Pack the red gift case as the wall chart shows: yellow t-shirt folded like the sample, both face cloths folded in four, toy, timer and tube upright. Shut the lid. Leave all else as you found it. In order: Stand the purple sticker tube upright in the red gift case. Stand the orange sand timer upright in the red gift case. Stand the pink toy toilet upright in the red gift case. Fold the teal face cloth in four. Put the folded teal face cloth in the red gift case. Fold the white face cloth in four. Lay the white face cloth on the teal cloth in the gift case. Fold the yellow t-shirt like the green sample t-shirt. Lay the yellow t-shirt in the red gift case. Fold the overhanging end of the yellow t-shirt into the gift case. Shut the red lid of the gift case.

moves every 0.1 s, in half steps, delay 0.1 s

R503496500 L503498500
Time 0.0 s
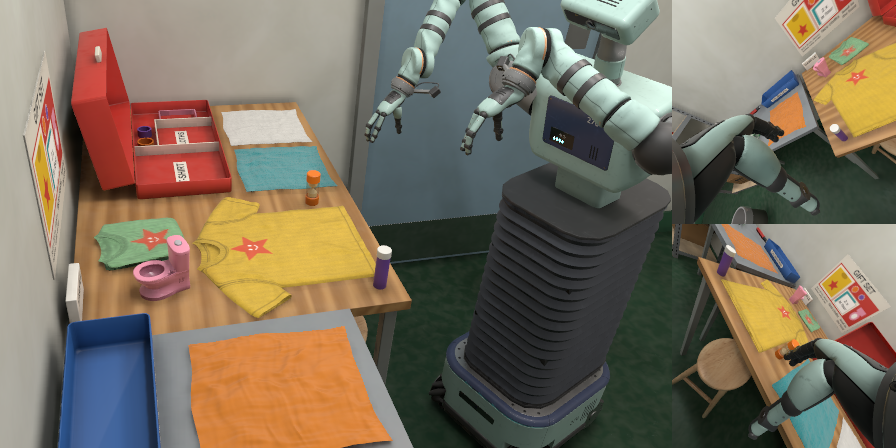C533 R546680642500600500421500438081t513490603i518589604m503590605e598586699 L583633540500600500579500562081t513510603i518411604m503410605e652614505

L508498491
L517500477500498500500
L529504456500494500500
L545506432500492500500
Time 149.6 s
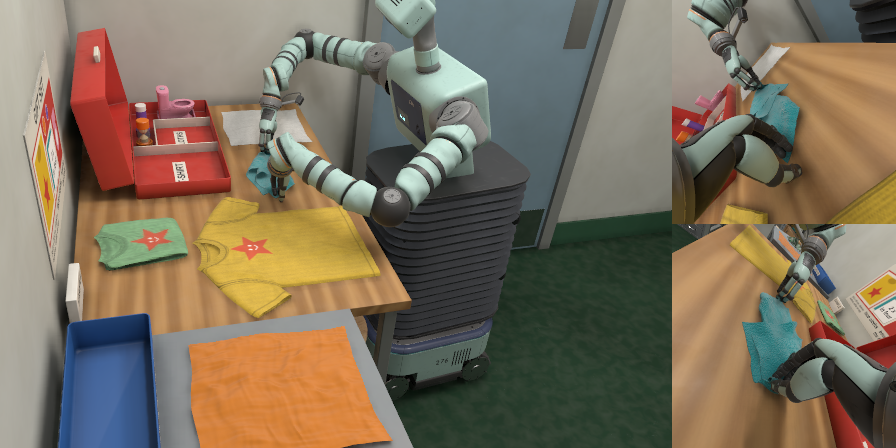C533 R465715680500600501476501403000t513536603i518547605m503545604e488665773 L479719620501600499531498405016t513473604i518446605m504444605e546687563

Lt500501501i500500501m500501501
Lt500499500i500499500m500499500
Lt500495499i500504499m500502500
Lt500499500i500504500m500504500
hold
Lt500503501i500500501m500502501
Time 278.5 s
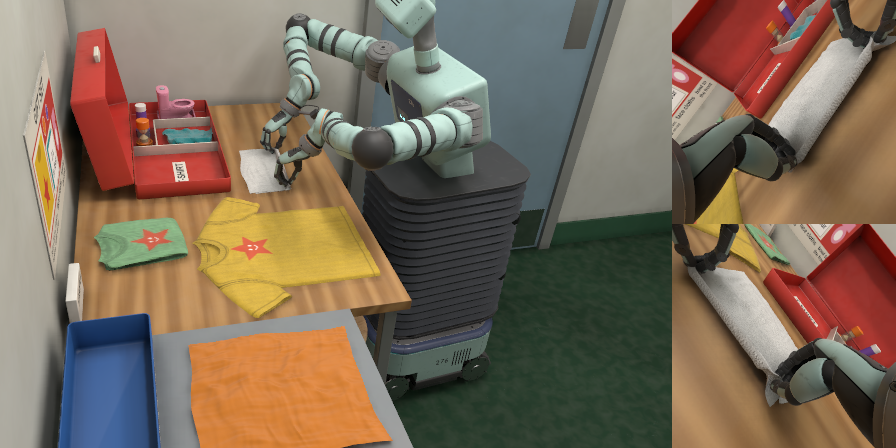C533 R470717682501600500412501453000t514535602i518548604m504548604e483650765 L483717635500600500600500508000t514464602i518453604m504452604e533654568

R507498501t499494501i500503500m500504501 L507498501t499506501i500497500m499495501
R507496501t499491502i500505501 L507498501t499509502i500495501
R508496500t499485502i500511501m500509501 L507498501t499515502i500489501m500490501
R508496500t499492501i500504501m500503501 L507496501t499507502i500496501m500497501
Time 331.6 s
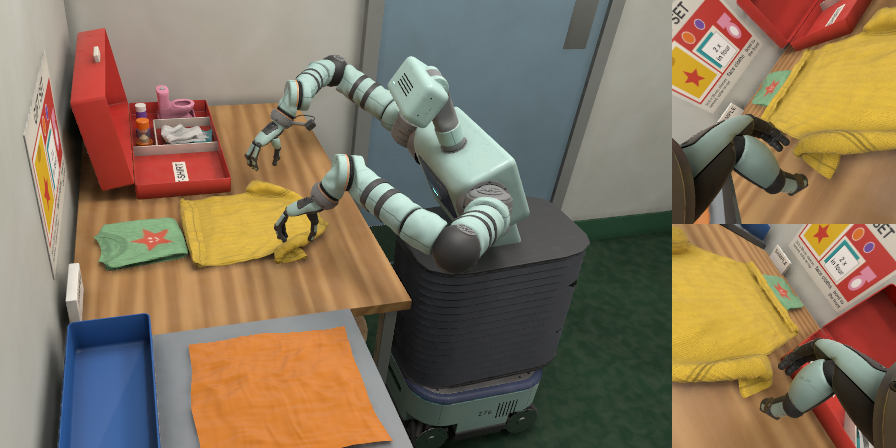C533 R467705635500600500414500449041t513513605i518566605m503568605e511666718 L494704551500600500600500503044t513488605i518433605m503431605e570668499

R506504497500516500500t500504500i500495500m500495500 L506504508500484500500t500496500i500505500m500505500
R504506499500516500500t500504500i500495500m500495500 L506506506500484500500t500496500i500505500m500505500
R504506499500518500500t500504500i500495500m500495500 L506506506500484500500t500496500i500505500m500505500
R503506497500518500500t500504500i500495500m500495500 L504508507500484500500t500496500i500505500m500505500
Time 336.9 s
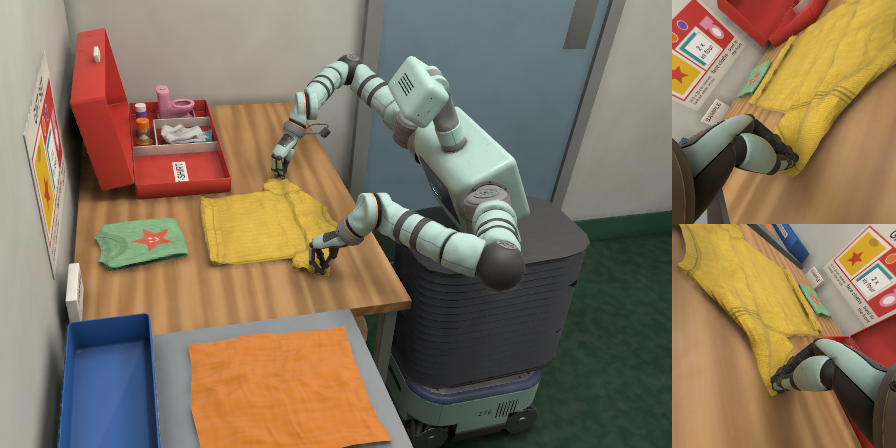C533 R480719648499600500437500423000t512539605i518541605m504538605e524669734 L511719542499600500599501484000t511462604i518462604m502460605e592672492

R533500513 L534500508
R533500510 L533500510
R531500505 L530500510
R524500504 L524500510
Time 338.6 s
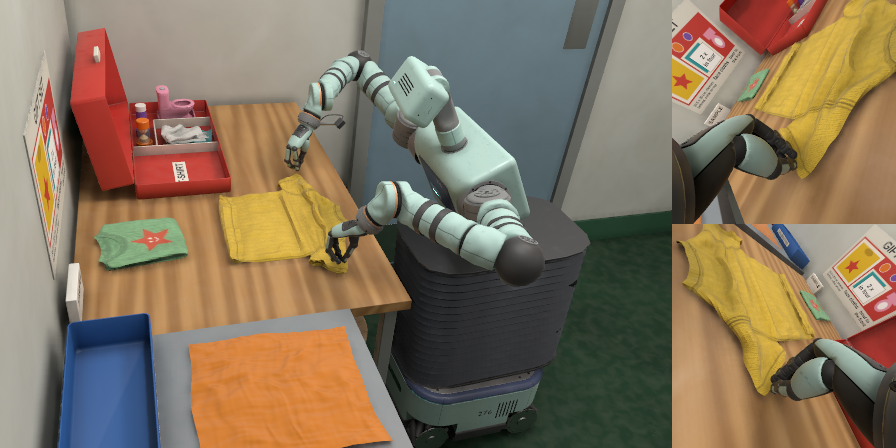C533 R488712649500600500435500424000t512534605i518543606m504544605e530667737 L519712545499600500599501483000t512466604i518456606m503455606e599669492

R494488489494508506500t501494500i500508500m500507501 L489488506501496507500t501508500i499492500m501492500
R491488483494508509500t500499500i500504500m500501500 L483488509500496508500t500502500i500498500m500498500
R487490476494508509500t500494500i500507499m500506500 L476488510500496508500t500506500i500494500m500494500
R484490473494508506500t500499500i500501500m500501500 L469488511501494510500t500502500i500498500m500498500e469498503
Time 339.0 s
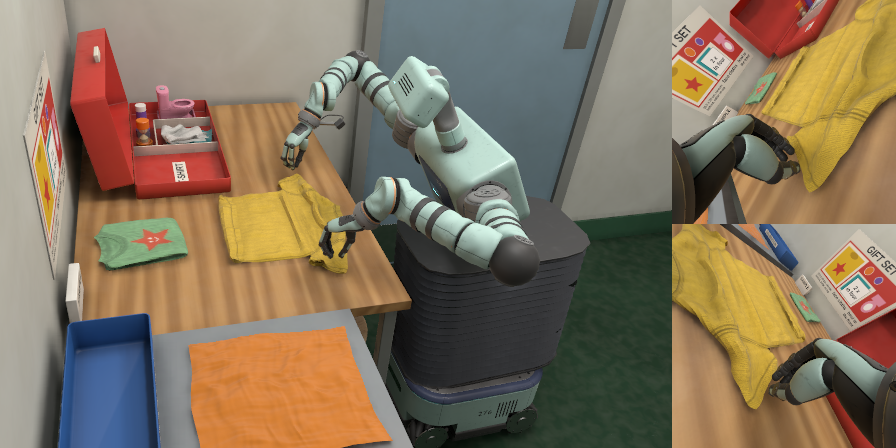C533 R485709645494600495430492429006t512530605i518549606m503548605e527667735 L514709546493600500599507487010t513472604i518449606m503449605e595669492

R481490468494508506500t500494500i500506500m500506500 L466490514500494511500t500508500i500493500m500493500e463502503
R479490465494508509500t500499500i500501500m500501500 L463490517500496511500t500502500i500498500m500498500e453508507
R479490462494508509500t500493500i500506500m500506500 L459490519501496510500t500507500i500494500m500493500
R479490459493508507500t500499500i500501500m500501500e463502466 L456492519501494510500t500502500i500498500m500498500
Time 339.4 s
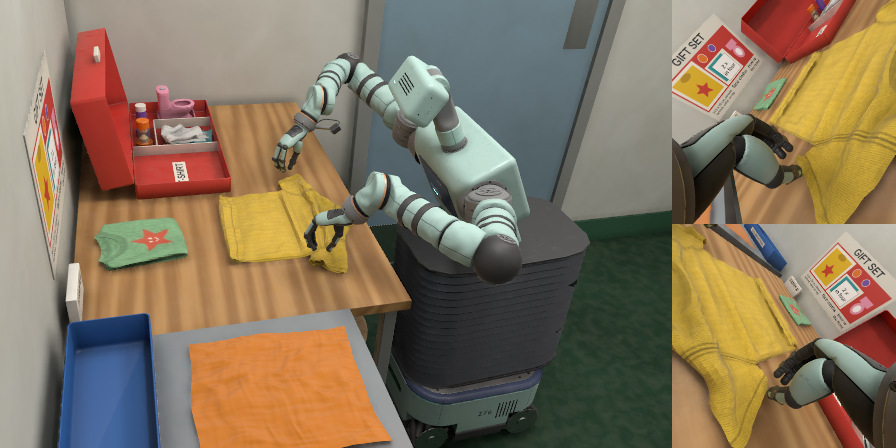C533 R480708637489599492426486434014t512526605i518553606m503552606e520668729 L505707550486599500599514491021t512477604i518444606m503444605e586669493

R474490458493508507500t500494500i500506500m500506500e463498461 L453492519501494510500t500507500i500493500m500493500
R474492455493508507500t501499500i500501500m500501500 L452492520499496510500t500502500i500498500m500499500
R473492453493508507500t501494500i500506500m500506500 L451492521499496510500t500507500i500494500m500494500
R471494455494508509500t500499500i500501500m500501500 L449492520501494510500t500502500i500499500m500499500
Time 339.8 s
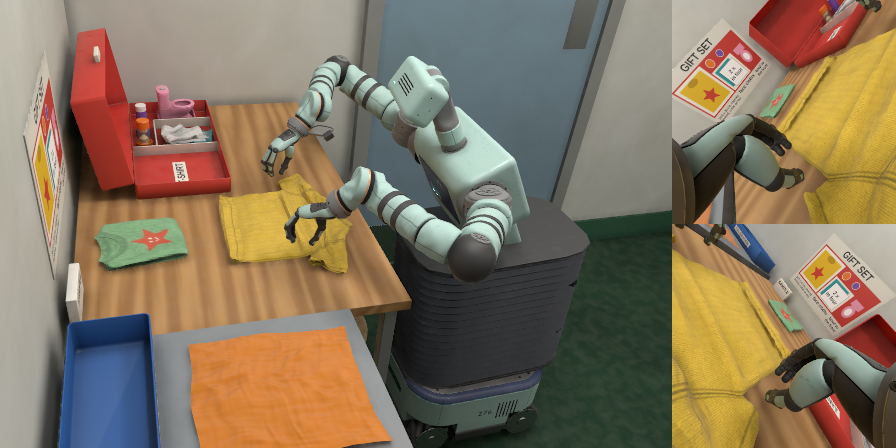C533 R475707628484598489423480439021t513523605i518556606m503556606e514667723 L495706554480598500598520494030t512481604i518439606m503439605e578671495

R471494455494508509500t500494500i500506500m500506500 L449492520501494510500t500507500i500494500m500493500
R473494456494508509500t500499500i500500499m500501500 L451494519500496511500t500502500i500499500m500498500
R471494458493508507500t500494500i500506500m500506500 L452496517500496511500t500507500i500493500m500494500
R472494461493508507500t500499500i500501500m500500499 L455496517500496511500t501502500i500498500m500499500
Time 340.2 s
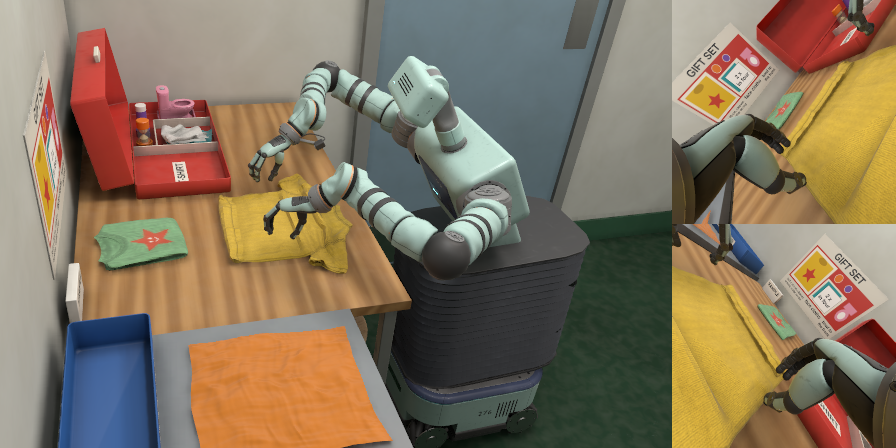C533 R466706617477596485421473445030t513518605i518560605m503561606e505669711 L482705558472596500596528498040t512487604i518435606m503434605e565674501

R473496462493508510500t500494500i500506500m500505500 L456496516501494510500t501506500i500493500m500494500
R473496465494506509500t500499500i500501500m500501500 L458496514501494510500t500501500i500499500m500498500
R473498468496504504500t500494500i500506500m500506500 L460498512t500507500i500494500m500493500
R476502470496504504500t500490500i500510500m500510500 L460502509t500506500i500494500m500494500
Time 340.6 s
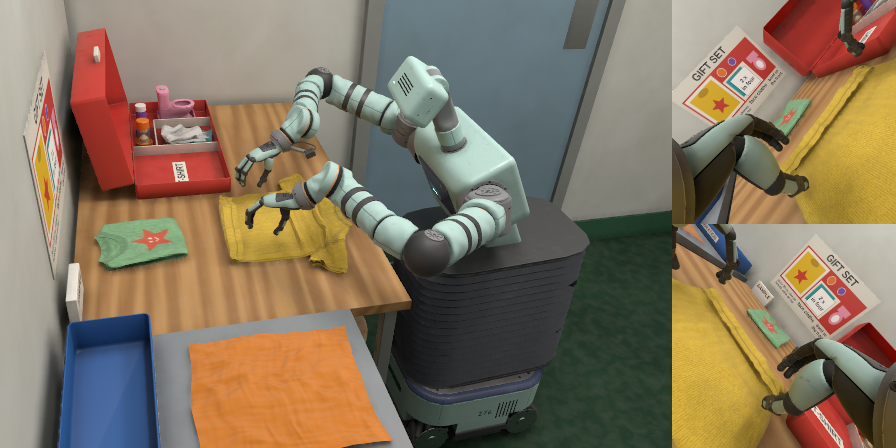C533 R459706609472595483420467450038t512514605i518565606m503565605e500672703 L472705562467594499594533502049t513491604i518430606m503429605e557677505

R476508470t500489500i500511500m500511500 L462508507500500503500
R474512472e486510466 L462514507e473512521
R474516475 L463518506
R477514477 L468516507
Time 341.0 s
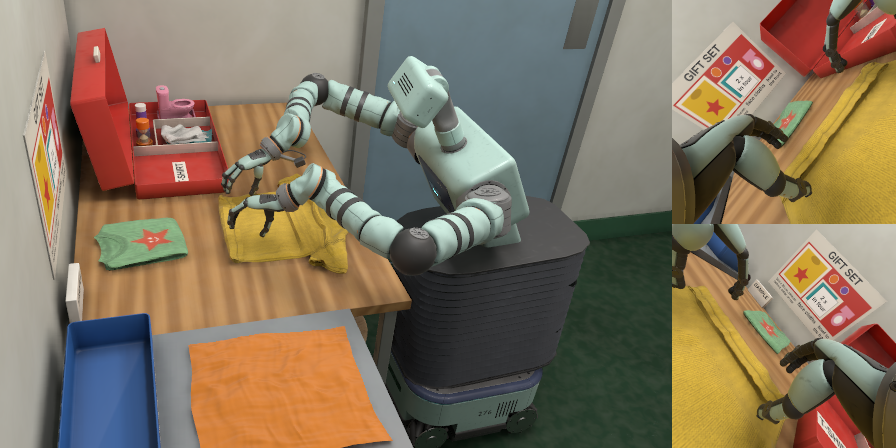C533 R453709603471594482419466452059t512504605i518575606m503575605e498674696 L462709563466594499594534502060t513496604i518424606m503424605e552679509

R483512483 L476512504
R490506490 L486506503
R499500496
R501498499 L501498501
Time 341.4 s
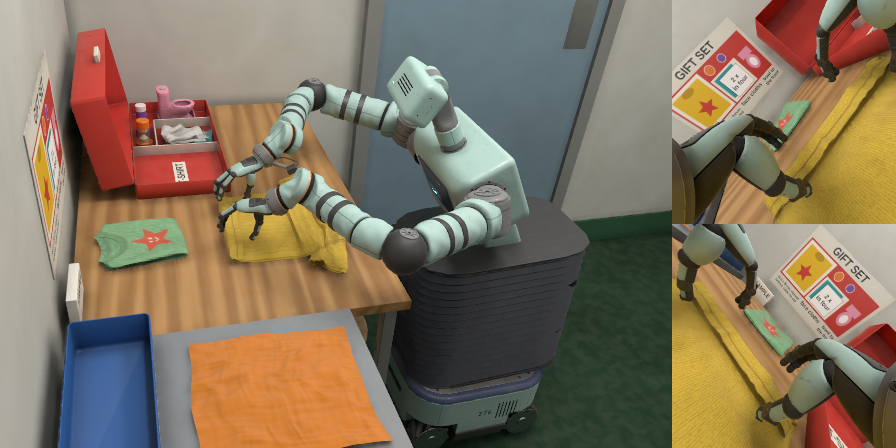C533 R450711600471594482419466452060t512503605i518576606m503575605e497675693 L458711564466594499594534502060t513496604i518424606m503424605e549681512

hold
hold
R501500501 L501500499
R501504501 L500504500
R500508500 L500508500
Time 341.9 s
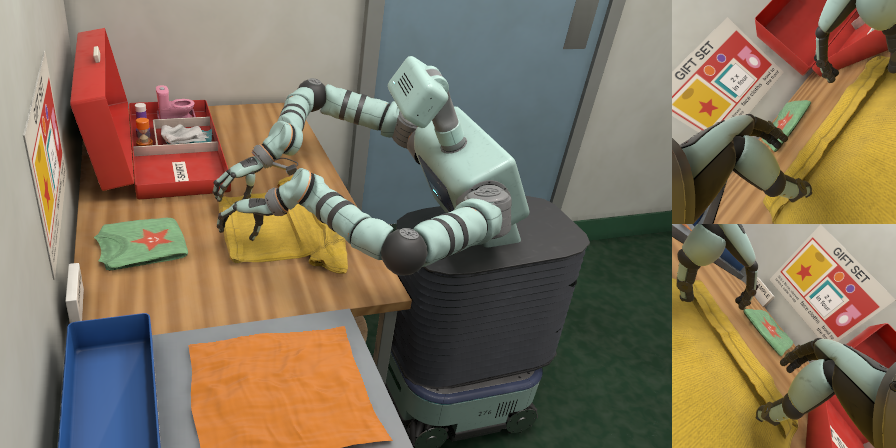C533 R450712600471594482420466452060t512503605i518576606m503575605e497676693 L458712563466594499594534502060t513496604i518424606m503424605e549681512

R497512497 L497510500
R494508497 L493508499
R490504499 L491504497
R486500497 L489498497
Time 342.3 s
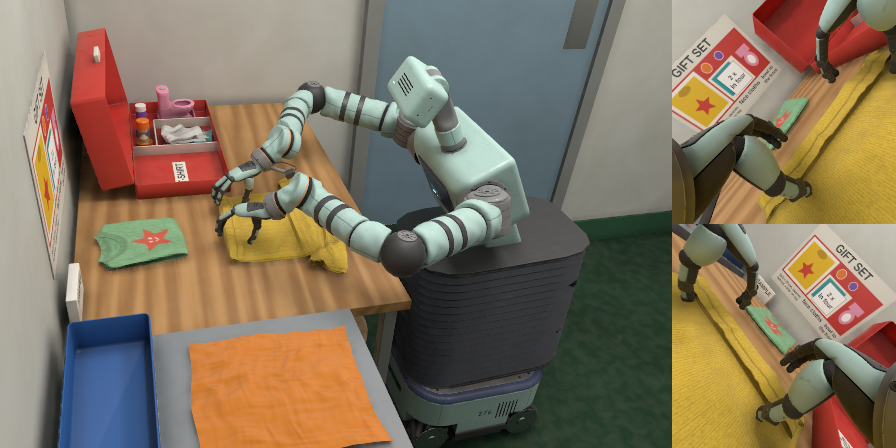C533 R449714599471594482420466451060t512503605i518576606m503575605e496678692 L457715563466594499594534502060t513496604i518424606m503424605e548683512

R483496494 L484496496
R479496493 L482496493
R477496492 L479498493
R479496493 L479496493
